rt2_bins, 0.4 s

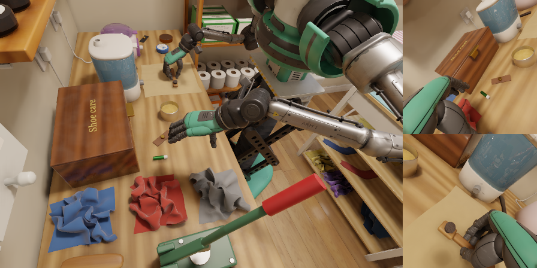R 382 -225 19, -1 3 -100, 99 10 0, 11, tips 16 32 124, 21 58 126, 4 57 124, -13 55 122, -28 55 110. L 390 261 156, 8 -4 -100, -90 42 -9, 96, tips 15 12 123, 21 -106 124, 4 -106 125, -13 -107 122, -28 -104 102. Base. Camera 492 596 614, -21 -59 -78, -97 22 10

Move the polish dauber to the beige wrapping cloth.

0 128 128 128 128 128 128 224 129 113 133 128 136 131 127 133 130 128 130 129 128 128 128 128 128 128 128 128 128 0 128 128 128 128 128 128 128 128 128 128 128 128 128 128 128 128 128 128
